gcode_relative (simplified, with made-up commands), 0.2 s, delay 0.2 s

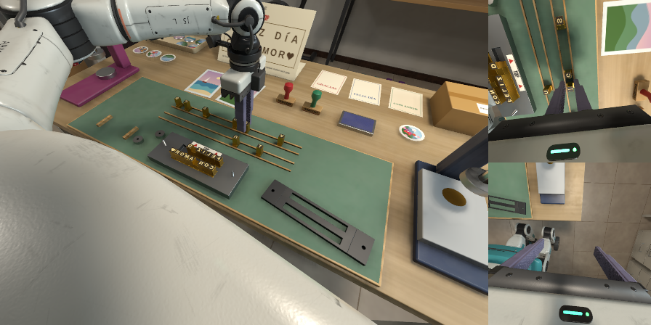R 270 -336 1039, 0 0 -100, 0 -100 0, 128. L 477 286 798, 0 0 -100, 99 12 0, 22. Base. Head 35 53. Camera 131 43 1179, 49 35 -80, 58 -82 0

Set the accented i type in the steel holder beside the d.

T2 G91 G1 X0.1 Y0.0 Z3.4 A0.0 B0.0 C0.0 S7.1
